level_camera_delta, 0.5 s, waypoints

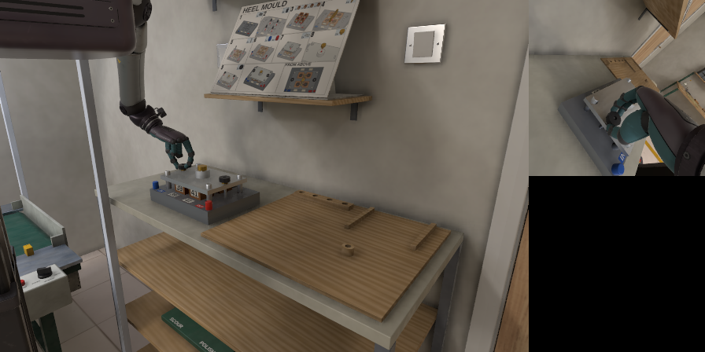R -263 274 1034, 16 98 -5, 94 -17 -28, 23, tips 17 28 124, 24 66 126, 6 66 125, -10 43 56, -22 42 51. Base. Camera 380, 0 29 96, 100 1 0

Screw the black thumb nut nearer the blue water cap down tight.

R500500499501481499509t500494500i500505500m500505500r500500500l500500500
